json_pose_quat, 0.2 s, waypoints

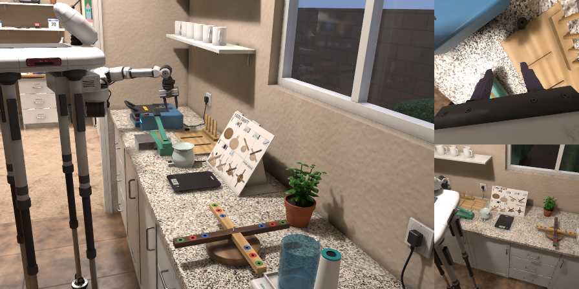R 746 153 1064, 20 6 -98, 83 -55 13, 52. Base. Camera -336 -1897 1626, 54 78 -33, 83 -56 4
{"arm": {"position": [0.746, 0.153, 1.064], "rotation": [0.021, 0.873, 0.476, 0.104], "gripper": 0.052}, "base": [0.000, 0.000, 0.000]}

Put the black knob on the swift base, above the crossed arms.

{"arm": {"position": [0.754, 0.155, 1.056]}}
